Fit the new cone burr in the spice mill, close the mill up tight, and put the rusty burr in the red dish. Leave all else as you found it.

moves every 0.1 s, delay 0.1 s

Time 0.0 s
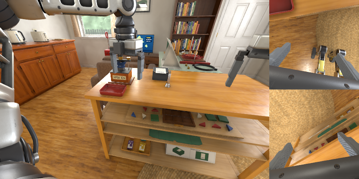C530 R580537305500600500418500557110e592494235 L493541344500600500582500443110e429490310 E534530

hold
R500499500 L500498500
R500495500e500495500 L500495500e500495500
R500489500e500489500 L500490500e500489500
R500484500e500484500 L500485500e500484500
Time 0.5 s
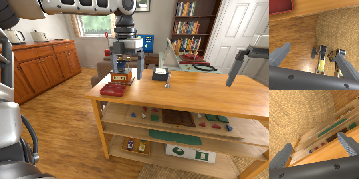C530 R580537305500600500418500557110e592494235 L493541344500600500582500443110e429489310 E534530

R500481500e500481500 L500480500e500481500
R500476500e499479500 L500476500e501478499
R500475500e498478501 L500475500e501478499
R500478500e499479500 L500478500e500480500
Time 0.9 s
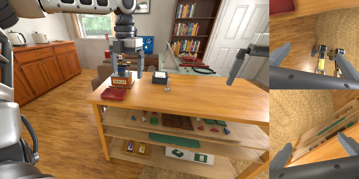C530 R580535305500600500418500557110e592494235 L493540345500600500582500443110e430489310 E534530

R500481500e500480500 L500480500e500480501
R500480500e501480500 L500481500e500480500
R500479500e500480500 L500480500e500479500
R500479500e500479500 L500479500e500479500
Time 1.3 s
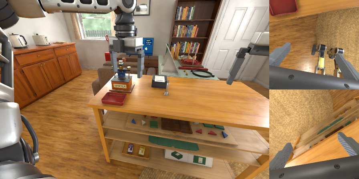C530 R580535305500600500418500557110e592494235 L493540345500600500582500443110e430489310 E534530

R500479500e500479500 L500478500e500479500
R500480500e500479500 L500480500e500479500
R500479500e500479500 L500480500e500479500
R500479500e500479500 L500479500e500479500
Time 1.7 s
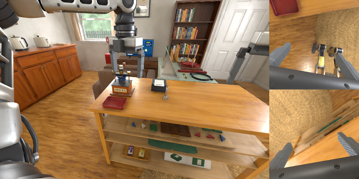C530 R580535305500600500418500557110e592494235 L493540345500600500582500443110e430489310 E534530

R500480500e500480500 L500479500e500480500
R500480500e500480500 L500480500e500480500
R500480500e500480500 L500480500e500480500
R500480500e500480500 L500480500e500480500
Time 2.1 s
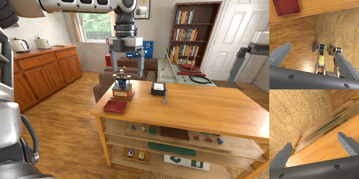C530 R580535305500600500418500557110e592494235 L493540345500600500582500443110e430489310 E534530

R500481500e500480500 L500481500e500480500
R500481500e500480500 L500481500e500480500
R500480500e500480500 L500480500e500480500
R500480500e500480500 L500480500e500480500
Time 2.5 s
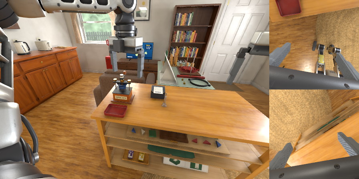C530 R580535305500600500418500557110e592494235 L493540345500600500582500443110e430489310 E534530

R500481500e501480500 L500481500e500480500
R500484500e502481500 L500484500e499481501
R500489500e502484500 L500489500e499485502
R500494500e501491500 L500494500e499492501
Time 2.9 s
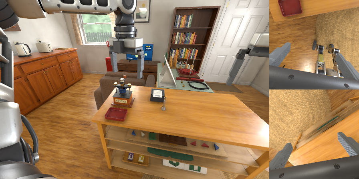C530 R580537305500600500418500557110e592494235 L493541345500600500582500443110e429490310 E534530

L500498500
hold
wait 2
B500500502
B500500507
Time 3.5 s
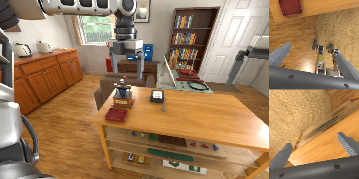C530 R580537305500600500418500557110e592494235 L493542344500600500582500443110e429490310 E534530

B500500515
B500500524
R499500501 L499500500 B500500532
B500500540
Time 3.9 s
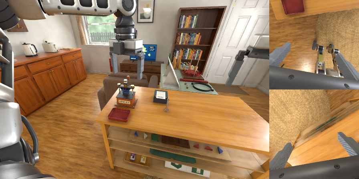C530 R580537305500600500418500557110e592494237 L493541344500600500582500443110e428490310 E534530

B500500547
B500500554
R499500500 L499500500 B500500559
B500500565
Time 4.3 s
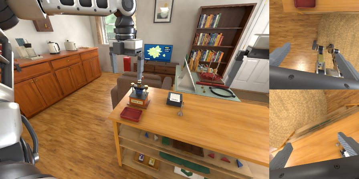C530 R580537305500600500418500557110e592494238 L493542344500600500582500443110e427490309 E534530

B500500570
B500500574
B500500577
L499499500 B500500580
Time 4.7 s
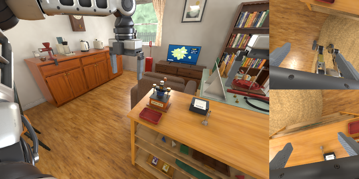C530 R580537305500600500418500557110e592494238 L493542344500600500582500443110e426490308 E534530

R500499501 B500500582
B500500582
R499500500 B500500582
B500500582
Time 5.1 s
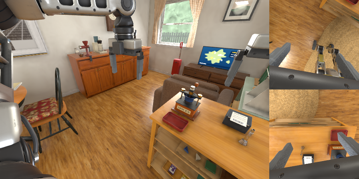C530 R580537306500600500418500557110e591494239 L492541344500600500582499443110e426490308 E534530

B500500580
B500500577
B500500574
B500500570
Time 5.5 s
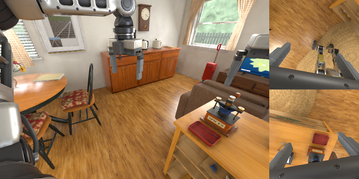C530 R580537306500600500418500557110e591494238 L492541344500600500582499443110e426490308 E534530

L501500500 B500500566
B500500560
R501500499 B500500554
B500500547
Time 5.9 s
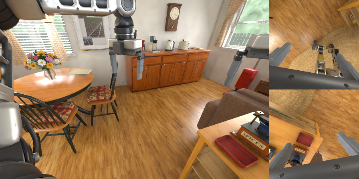C530 R580537306500600500418500557110e592494237 L493541345500600500582499443110e427490309 E534530

B500500540
B500500533
L501500500 B500500525
B500500516
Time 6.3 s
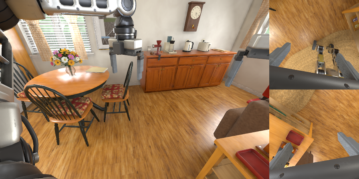C530 R580537305500600500418500557110e592494236 L493541345500600500582499443110e428490310 E534530

R501500499 L502500500 B500500508
B503500501
B511500494
B522500488
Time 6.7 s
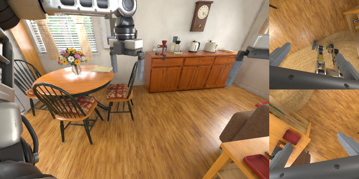C530 R580537305500600500418500557110e593494236 L493541345500600500582500443110e431490312 E534530

B533499482
B542499477
R502501501 B550499472
L501500500 B557499469
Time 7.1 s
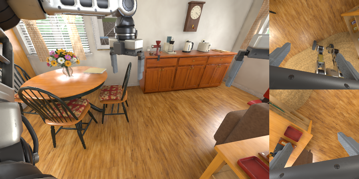C530 R580537305500600500418500557110e594494237 L493541345500600500582500443110e432490314 E534530

B562498466
B565498464
R501500499 B566497463
B566497463
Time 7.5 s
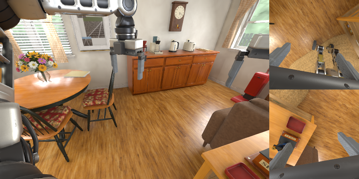C530 R580537305500600500418500557110e595494236 L493541344500600500582500443110e433490314 E534530

B564498465
B560499467
B554499470
B547498474
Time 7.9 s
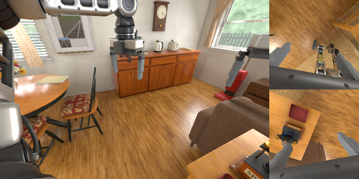C530 R580537305500600500418500557110e594494236 L493542344500600500582500443110e432489313 E534530

B539499478
B529499484
R498499500 L498500499 B518500490
B508500496
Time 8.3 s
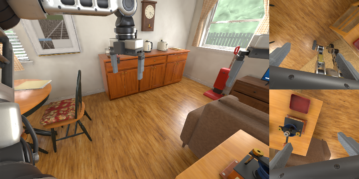C530 R580537305500600500418500557110e592494235 L493542344500600499582500443110e430489311 E534530

hold
hold
hold
hold
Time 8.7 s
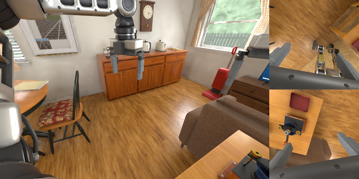C530 R580537305500600500418500557110e592494235 L493541344500600500582500443110e429490311 E534530

E499500
E486504
E459510
E425519
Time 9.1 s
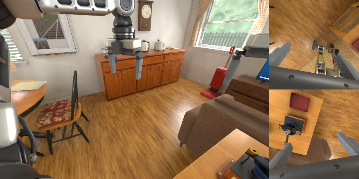C531 R576537310500600500415500552110e592494240 L486541344500600500585500448110e425489307 E530531

E394527
E371533
E360536
E362536
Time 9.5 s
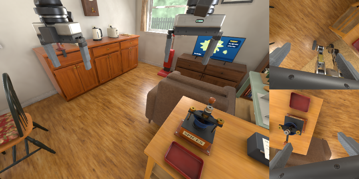C538 R526534337500600500400500504110e573491284 L431538324500600500600500496110e395486262 E501538

E378532
E406524
E442515
hold
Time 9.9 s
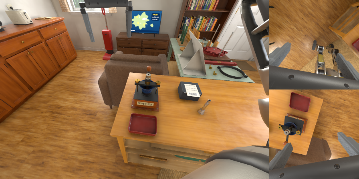C545 R475531339500600500408500460110e541488312 L395535286500600500592500540110e390484214 E476545

hold
hold
hold
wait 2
R503502503500511500460
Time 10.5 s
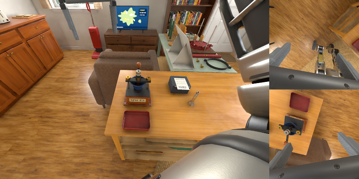C545 R471531338500600500410500457110e537488314 L393535282500600500590500543110e391483210 E473546

R507504506500524500460
R510505509500536500460
R513506511500544500470e509495498
R514507512500549500500e509494497
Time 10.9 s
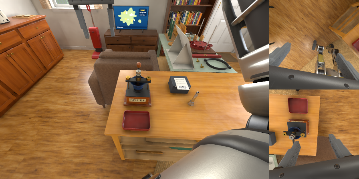C545 R474533341500600500400500496053e540487314 L393535282500600500590500543110e391483210 E473546

R514507512500550500500e509496498
R514507513500551500500e508496498
R514507513500551500500e507496497
R514508513500551500500e508500501
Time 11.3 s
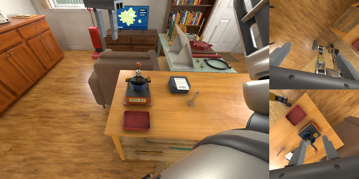C545 R480536346500600500425500566040e544485312 L393535282500600500590500543110e391483210 E473546

R514507513500551500500e509503503
R514508513500551500500e509505505
R514508512500551500500e509506505
R514507512500551500500e510508506
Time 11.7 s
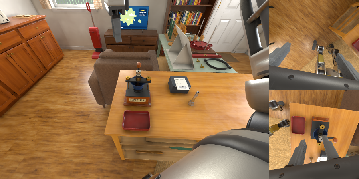C545 R486539352500600500491500600040e548487314 L393535282500600500590500543110e391483210 E473546

R514507513500551499500e509507505
R514508513500551499500e508508505
R513508512501551500500e508506504
R512509511501551500500e509507504
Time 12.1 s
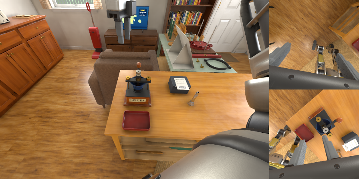C545 R493542357500600500563500578040e552490316 L393535282500600500590500543110e391483210 E473546

R512509510500551500500e507507504
R511510510500551500500e507508505
R510511509500551500500e506507504
R509512508500550500500e506508504
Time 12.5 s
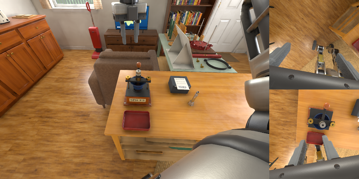C545 R497546362500600500599500513040e555494318 L393535282500600500590500543110e391483210 E473546

R509513508500550500500e506508504
R509514508500548500500e506510505
R509519508500547500500e506509504
R508525508500548500500e506513506
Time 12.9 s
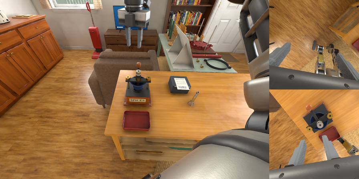C545 R502553365500600500582500443040e558497320 L393535282500600500590500543110e391483210 E473546

R508531507500550499500e506515507
R506535505500549500500e506519508
R503535503500546500500e504516506
R502528501500536500500
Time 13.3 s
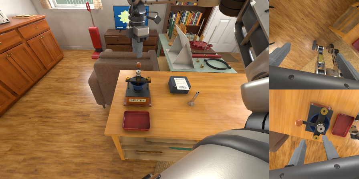C545 R505566368500600500524500403040e560505323 L393535282500600500590500543110e391483210 E473546

R500519500500525500500
R500510500500513500500
hold
R500500500
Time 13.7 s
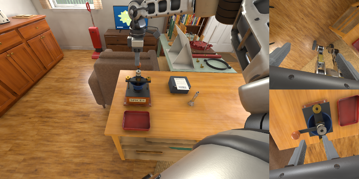C545 R505574368500600500492500400040e560506323 L393535282500600500590500543110e391483210 E473546

hold
R500501498
R502507491
R505514485
R505520486500499500500
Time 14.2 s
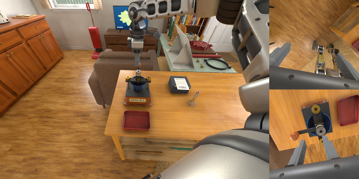C545 R505576365500600500492500400040e563507323 L393535282500600500590500543110e391483210 E473546

R503522490
R501519494
R500513498
R500507500
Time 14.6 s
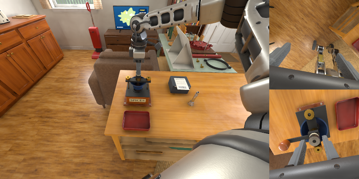C545 R506584361500600500493500400040e564509323 L393535282500600500590500543110e391483210 E473546

hold
hold
R500499500500500500474
hold
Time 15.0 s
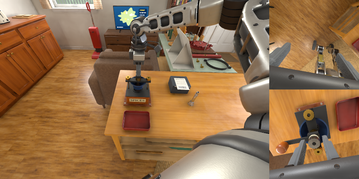C545 R506585361500600500493500400039e564510324 L393535282500600500590500543110e391483210 E473546

hold
hold
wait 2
R500500500500475500500
R500499500500450500500
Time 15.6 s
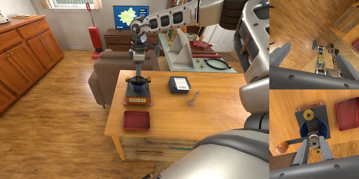C545 R506585361500600500497500400026e564510324 L393535282500600500590500543110e391483210 E473546

R500499500500441500500
R500500500500440500500
R500500500500439500500e503504500
R500500500500440500500
